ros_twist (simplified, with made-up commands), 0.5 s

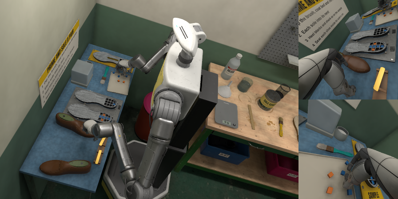R 364 -420 27, 0 0 -100, 91 -41 0, 3, tips 17 36 122, 18 65 124, 7 47 80, -11 44 71. L 393 172 103, -1 0 -100, -77 64 1, 45, tips 12 -9 132, 16 -93 134, 7 -47 80, -11 -43 71. Base. Camera 231 931 1439, -6 -64 -76, -95 -18 24

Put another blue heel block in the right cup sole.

right_twist: {linear: {x: 0.013, y: 0.005, z: -0.035}, angular: {x: 0.00, y: 0.00, z: -0.02}}
right_gripper: {position: 0.003}
right_thumb: {thumb_x: 0.000, thumb_y: 0.000, thumb_z: 0.000}
right_index: {index_x: 0.000, index_y: 0.000, index_z: 0.000}
right_middle: {middle_x: 0.000, middle_y: 0.000, middle_z: 0.000}
right_ring: {ring_x: 0.000, ring_y: 0.000, ring_z: 0.000}
left_twist: {linear: {x: 0.000, y: 0.000, z: 0.000}, angular: {x: 0.00, y: 0.00, z: 0.00}}
left_gripper: {position: 0.045}
left_thumb: {thumb_x: 0.000, thumb_y: 0.000, thumb_z: 0.000}
left_index: {index_x: 0.000, index_y: 0.000, index_z: 0.000}
left_middle: {middle_x: 0.000, middle_y: 0.000, middle_z: 0.000}
left_ring: {ring_x: 0.000, ring_y: 0.000, ring_z: 0.000}
cmd_vel: {linear: {x: 0.000, y: 0.000}, angular: {z: 0.000}}
